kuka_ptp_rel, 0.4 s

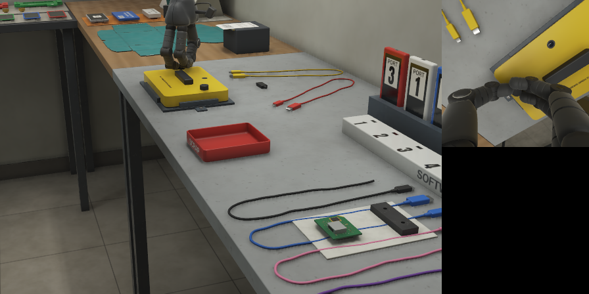R joints -30 137 18 114 -54 28 -41, 672 -452 890, -1 0 -100, -100 -8 1, 1, tips 0 -15 158, 15 -1 155, -15 19 161. Torso joints 499. Base. Camera -637 -1195 1278, 83 41 -37, 44 -90 -1

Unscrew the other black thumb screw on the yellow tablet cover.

PTP_REL {A1 1.18, A2 3.65, A3 -4.33, A4 0.08, A5 5.83, A6 1.40, A7 -40.98}
GRIP(0.2)
